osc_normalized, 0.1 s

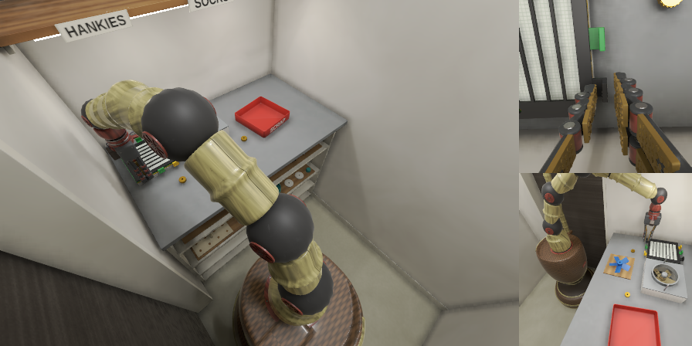R 679 163 862, 0 -1 -100, -100 -1 0, 20. Base. Camera 35 145 1512, 45 -39 -80, -65 -76 1

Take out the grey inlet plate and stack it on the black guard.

[0.011, -0.060, 0.053, 0.000, 0.000, 0.000, 0.70, 0.000, 0.000, 0.000]
